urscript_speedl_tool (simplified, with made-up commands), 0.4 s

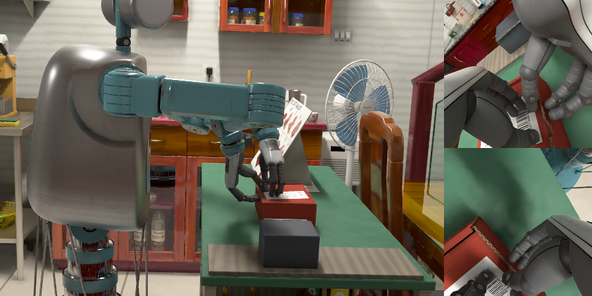R 114 434 1653, 79 57 23, -59 81 -2, 14, tips 15 33 124, 21 62 125, 4 62 125. L 147 426 1665, 2 100 1, -33 0 94, 33, tips 17 -22 125, 21 -70 125, 4 -70 125. Base. Camera 510, 1 19 98, 100 -4 0

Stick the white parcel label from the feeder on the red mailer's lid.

right: speedl(in_tool([0.000, 0.000, 0.000, 0.00, 0.00, 0.00]), a=5)
right: rq_move(220)
right: set_thumb([0.000, 0.000, 0.000])
right: set_index([0.000, 0.000, 0.000])
right: set_middle([0.000, 0.000, 0.000])
left: speedl(in_tool([-0.005, -0.001, -0.030, 0.00, 0.00, 0.00]), a=5)
left: rq_move(174)
left: set_thumb([-0.007, -0.005, -0.002])
left: set_index([0.000, 0.000, 0.000])
left: set_middle([0.000, 0.000, 0.000])
set_base([0.000, 0.000, 0.000])
